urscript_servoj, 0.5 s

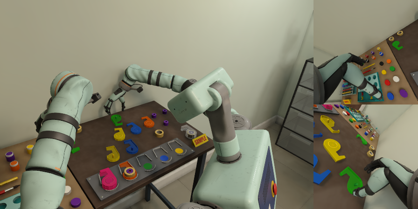R joints 105 64 -72 55 144 -81 -25, 721 -270 54, -1 1 -100, 52 85 0, 60, tips 13 3 105, 17 75 105, 3 76 105. L joints 123 75 -56 103 126 -121 96, 576 203 254, 0 0 -100, -100 0 0, 81, tips 13 10 103, 18 -89 104, 3 -90 105. Torso joints 76. Base. Camera 88 579 689, 38 -78 -49, -88 -47 6
servoj([1.8377, 1.1201, -1.2641, 0.9642, 2.5213, -1.4066, -0.4310]) # right
rq_move(65) # right
set_thumb([0.013, 0.003, 0.105]) # right
set_index([0.017, 0.075, 0.105]) # right
set_middle([0.003, 0.076, 0.105]) # right
servoj([2.1446, 1.3151, -0.9688, 1.7892, 2.2038, -2.1072, 1.6771]) # left
rq_move(0) # left
set_thumb([0.013, 0.010, 0.103]) # left
set_index([0.018, -0.089, 0.104]) # left
set_middle([0.003, -0.090, 0.105]) # left
set_torso([0.076])
set_base([0.000, 0.000, 0.0000])

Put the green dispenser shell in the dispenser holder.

servoj([1.8153, 1.0987, -1.2541, 0.9139, 2.5152, -1.4010, -0.4720]) # right
rq_move(64) # right
set_base([0.000, 0.000, -0.0003])
